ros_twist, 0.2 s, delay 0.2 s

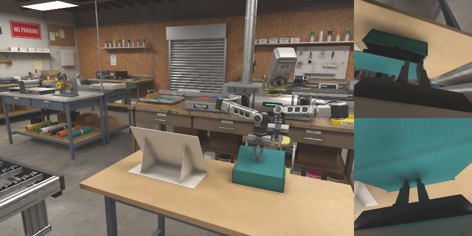R 527 -24 139, 10 0 -99, -1 100 0, 20. L 367 55 166, 57 0 -82, -1 100 0, 20. Base. Camera 1789 98 638, -88 -41 -23, -42 91 0

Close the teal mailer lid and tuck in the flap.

right_twist: {linear: {x: 0.025, y: -0.001, z: -0.018}, angular: {x: 0.00, y: 0.00, z: 0.00}}
right_gripper: {position: 0.020}
left_twist: {linear: {x: 0.030, y: -0.073, z: 0.001}, angular: {x: -0.02, y: -0.23, z: 0.01}}
left_gripper: {position: 0.020}
cmd_vel: {linear: {x: 0.000, y: 0.000}, angular: {z: 0.00}}
